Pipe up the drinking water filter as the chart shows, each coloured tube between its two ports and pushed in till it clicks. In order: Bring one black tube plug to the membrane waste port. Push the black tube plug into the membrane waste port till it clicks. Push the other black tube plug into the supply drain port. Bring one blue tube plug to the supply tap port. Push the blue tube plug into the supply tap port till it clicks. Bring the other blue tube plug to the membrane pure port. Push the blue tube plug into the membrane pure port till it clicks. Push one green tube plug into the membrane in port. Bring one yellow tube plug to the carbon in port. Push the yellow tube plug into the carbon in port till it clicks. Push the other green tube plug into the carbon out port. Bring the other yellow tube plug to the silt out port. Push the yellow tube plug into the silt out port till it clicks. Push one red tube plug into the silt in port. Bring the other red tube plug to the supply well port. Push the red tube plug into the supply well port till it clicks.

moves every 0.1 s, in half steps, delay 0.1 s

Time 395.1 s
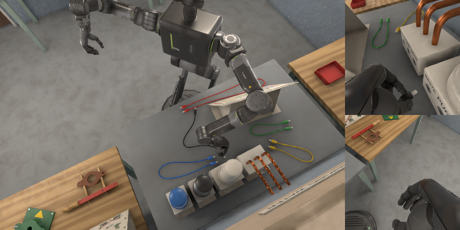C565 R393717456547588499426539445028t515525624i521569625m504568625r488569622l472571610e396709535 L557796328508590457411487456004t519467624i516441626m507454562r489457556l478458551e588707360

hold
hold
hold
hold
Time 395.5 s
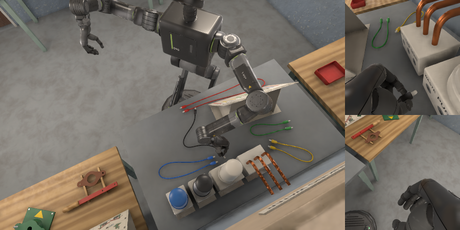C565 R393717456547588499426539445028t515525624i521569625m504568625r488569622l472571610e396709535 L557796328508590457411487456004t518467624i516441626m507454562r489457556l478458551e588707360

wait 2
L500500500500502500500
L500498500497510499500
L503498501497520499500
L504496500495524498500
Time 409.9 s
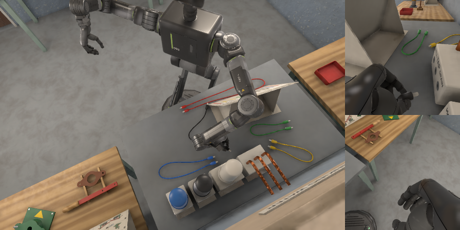C565 R393717456547588499426539445028t515525624i521569625m504568625r488569622l472571610e396709535 L562794335544583466440499420002t516465624i516440626m507456563r490459556l478459551e579712358

L415466464496516505500t502481493r500498499
L414468462494516506500m500499500
L413472465495516507500
L413474465495516507500
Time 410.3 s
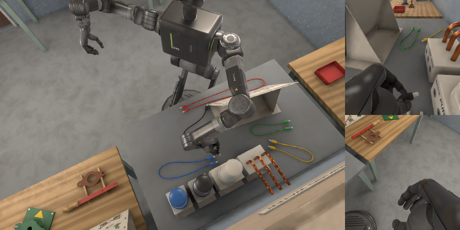C565 R393717456547588499426539445028t515525624i521569625m504568625r488569622l472571610e396708535 L545788328537583459432494427003t516466624i516441626m507455562r490457555l478458551e569709357

L413480465493516508500
L412484463493516508500
L412490463493518508500
L412492463495518507500e424500511
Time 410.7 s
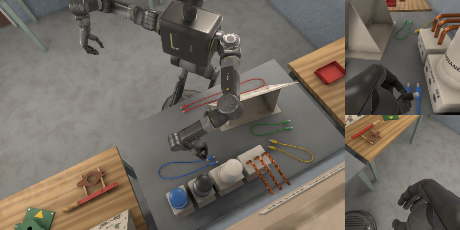C565 R393717456547588499426539445028t515525624i521569625m504568625r488569622l472571610e396709535 L528784321528583452425488435003t516466624i516441626m507455562r490457555l478458550e557709357

L415496464496522509500t503476491i505525489r500500501
L429496465496524509500t503480493i504521491
L484500483500524504500t503478492i505523490
L544500501503520501500t503474489i504527487
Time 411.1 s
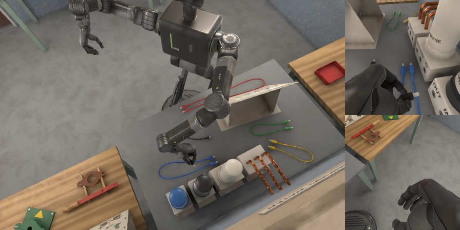C565 R393717456548588499426539445028t515525624i521569625m504568625r488569622l472571610e396709535 L511783314517583447417483447003t516466624i518441626m507455562r490457556l478458551e543710359

L587502519505516497500i504526488r500500499
L598502527504510495500t503478491i504523490
L600508530506506494500t504474489i505527488e585482493
L597512532506504494500t504470486i505531484e576486498
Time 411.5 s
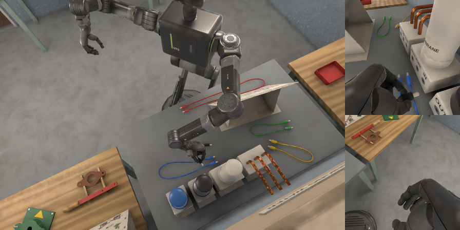C565 R394717456547588499426539445028t515525624i521569625m504568625r488569622l472571610e396709535 L527784318514584448412486454003t516466624i519441626m507455562r490457555l478458550e557706357

L594518531506502494500t503477491i502525489
L591524530505502493500t503481493i503521491
L591538530506502494500
L586540529506502494500
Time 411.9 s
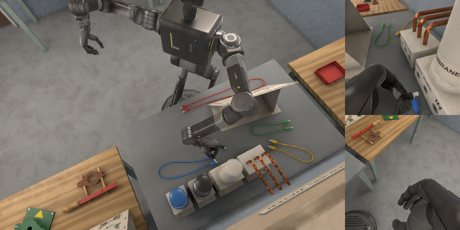C565 R393717456548588499427539445028t515525624i521569625m504568625r488569622l472571610e397708536 L544788324516586451411491456003t516466624i516441626m507455562r490457555l478458550e571705357

L570536524504502495500
L548528517
L525516509
hold
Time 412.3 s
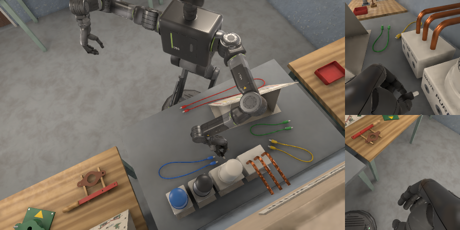C565 R393717456547588499426539445028t515525624i521569625m504568625r488569622l472571610e397708536 L557795328517586453410495457004t517467624i516441626m507455562r490457555l478458550e581707358

hold
hold
hold
Lt501480493
hold
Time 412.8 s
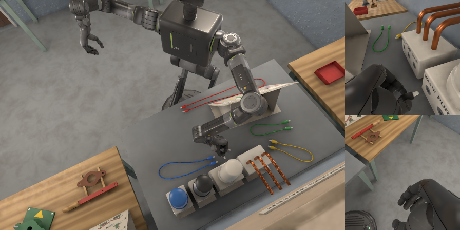C565 R393717456547588499426539445028t515525624i521569625m504568625r488569622l472571610e397708536 L557795328517586453410495457004t517467624i516441626m507455562r490457555l478458550e582708359

L505500493500504500500
L511502483500510500500
L515504478500510500500
L514502479
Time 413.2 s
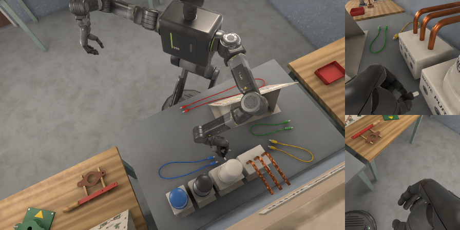C565 R393717456547588499426539445028t515525624i521569625m504568625r488569622l472571610e397708536 L558796326516586452408495460004t517467624i516441625m507455562r490457555l478458550e582707359

L509500484500502500500
L507498487
L508500489
L508500489
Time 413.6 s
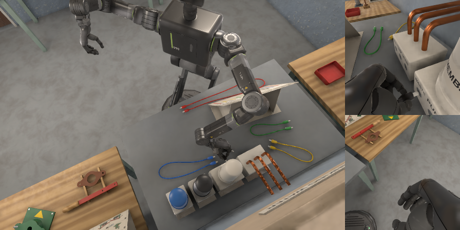C565 R393717456547588499426539445028t515525624i521569625m504568625r488569622l472571610e397708536 L560796323515586452408495462004t517467624i516441625m507455562r490457555l478458550e583707359

L506500490
hold
Lt501475490i504525489
Lt502471487i506529486
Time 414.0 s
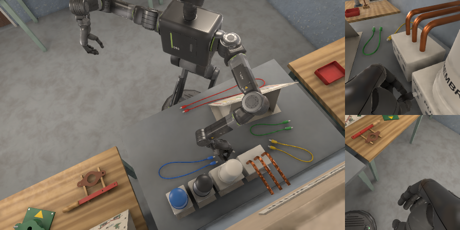C565 R393717456547588499426539445028t515525624i521569625m504568625r488569622l472571610e397708536 L560796322515586452408495462004t516467624i516441625m507455562r490457555l478458550e583707359

Lt503468485i506533483
Lt504464482i506536479
Lt505461479i509539476
Lt505460477i509541474r499500500
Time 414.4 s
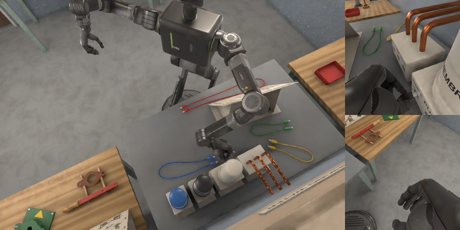C565 R393717456547588499426539445028t515525624i521569625m504568625r488569622l472571610e397708536 L560796322515586452408495462003t516466624i516441625m507455562r490457555l478458550e583707359

L502498492
L505498484t505461478
L505500479
L506500477
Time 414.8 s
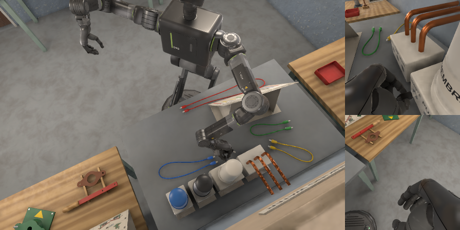C565 R393717456547588499426539445028t515525624i521569625m504568625r488569622l472571610e397708536 L561796321515587452408495462001t515463623i515439626m507455562r489457555l478458550e583707359

L506500477t507464480i510544472
L507500476
L508500473t507463480i510544474
L507500471
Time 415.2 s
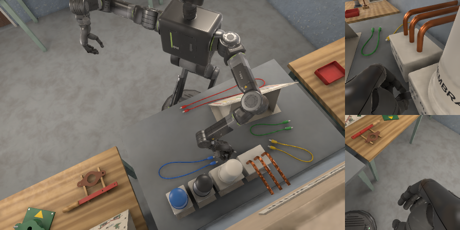C565 R393717457547588499426539445028t515525624i521569625m504568625r488569622l472571610e397708536 L561796320515587453408495462001t513463622i515438626m507455562r489457555l478458550e583708359

L507498471
L505498472
hold
L505500475
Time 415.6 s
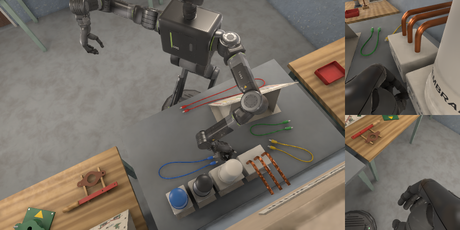C565 R393717457547588499426539445028t515525624i521569625m504568625r488569622l472571610e396708535 L561796318515587453408495461000t508460621i515436626m507455562r489457555l478458550e583708359

L507502476
L508504477
L509504486
L509502495
L509502500e515506503
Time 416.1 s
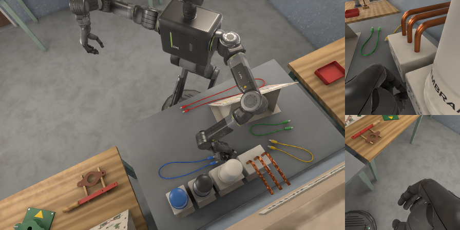C565 R393717457547588499426539445028t515525624i521569625m504568625r488569622l472571610e396708535 L561796318515587453408495461000t508459621i515435626m507455562r489457555l478458550e583708359

L505502502e516508505
L505502502
L506500499500502500500
hold
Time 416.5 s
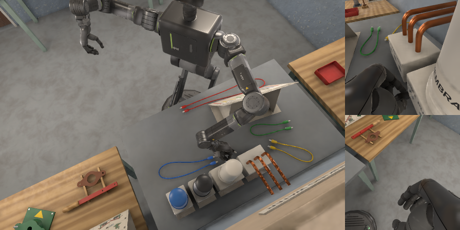C565 R393717456547588499426539445028t515525624i521569625m504568625r488569622l472571610e396708535 L561796319515586452408494462000t509461622i515436626m507455562r489457555l478458550e585709359

hold
Lt510465480
L506502499t505481492i505525491
L505502502t500500501i500501500
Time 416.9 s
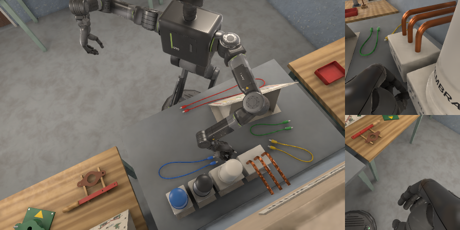C565 R393717456548588499426539445028t515525624i521569625m504568625r488569622l472571610e396708535 L561796319514587452408494462000t509461622i515436626m507455562r489457555l478458550e585709359

L502502504500498500500t500501500i499498500
L499500507500496500500t499500499
L494504514500494500500t500500499i498497500
L493502517500492500500t500500499i498497500
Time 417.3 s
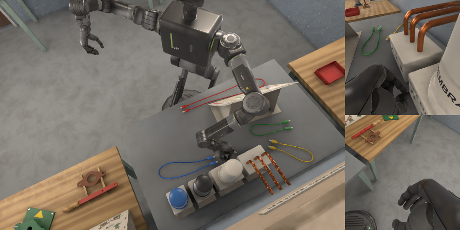C565 R393717456547588499426539445028t515525624i521569625m504568625r488569622l472571610e396708535 L561796320515587452408495460005t510465623i516435626m507455562r489457555l478458550e585709359

L494502514t502508500i499494499m500501504r500502504l500501503
Lt504511501i500498499m500503505r500501503
L499500503t504509501m500501508r500502507l501502506
Lt503504501m500501507r500501504l501501503
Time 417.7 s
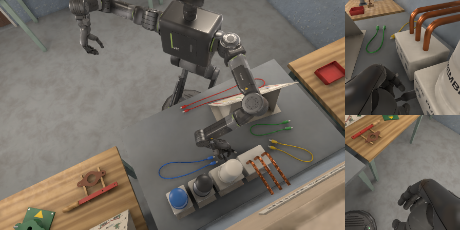C565 R393717456547588499426539445028t515525624i521569625m504568625r488569622l472571610e397708535 L560797323517586453410495458014t512473623i515431625m507457566r490458559l478459553e584710359

Lt502496501i500505500m499499507r501501507l501501506
Lt501496501
Lt501496500i500505500r500500503
Lt500496500i500505500
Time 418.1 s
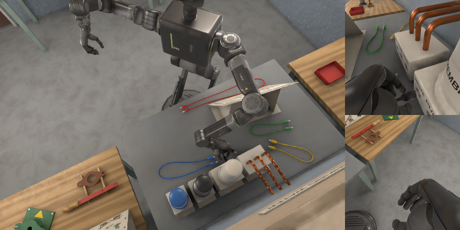C565 R393717456547588499426539445028t515525624i521569625m504568625r488569622l472571610e396708535 L560797323517586453410495458011t515472624i515435626m506456574r490460566l479461560e584710359

Lt500496500i500505500
Li500506500
Lt500496500
Lt501493498i502509497m500500499l500500499
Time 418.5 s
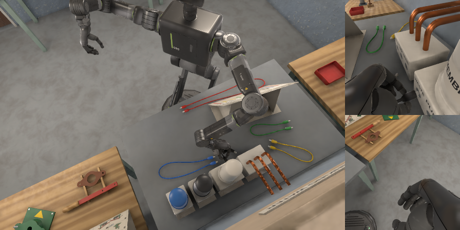C565 R393717456547588499426539445028t515525624i521569625m504568625r488569622l472571610e396708535 L560797323517586453410495458006t515469625i515439626m506456574r490460566l479461560e584710359

Lt503477491i505524489m500500497r500500497l500500498
Lt505463481i508536479l501500497
L503498496t506459477i509539476m500500497r500500497
L502498492i509539476m500500497r500500497l501499497
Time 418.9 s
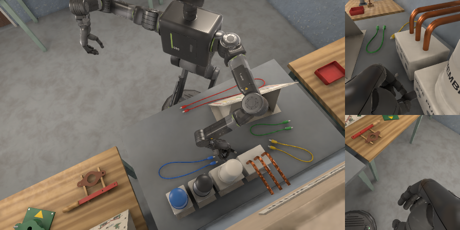C565 R393717456547588499426539445028t515525624i521569625m504568625r488569622l472571610e396708535 L560797323517587453410495458003t515467624i516442625m506456572r490460564l479461558e584710359

L504498486t506460478m500500497r500500497
L506498481i509540475m500500497r500500497l500500498
L507498478m500500497r500500497l500500498
L506500477
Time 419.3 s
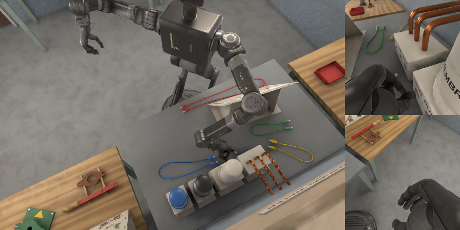C565 R393717457547588499426539445028t515525624i521569625m504568625r488569622l472571610e396708535 L560796322517587453410495457001t514464623i515440625m506456569r490460560l479460555e583710359

L506500477t508463480i510543474m500500497r500499497l500499498
L505500475
L502500478t508465481i510544473m500500497l500499498
L502498478
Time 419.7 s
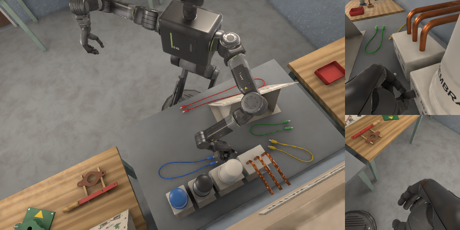C565 R393717457547588499426539445028t515525624i521569625m504568625r488569622l472571610e396708535 L560796320517587454410495457001t513463623i515438626m506455565r490459557l478459552e583710359

L504498478t507464479i509543474m500499498r500499499l500499499
L503500476
hold
L505502479r499498499
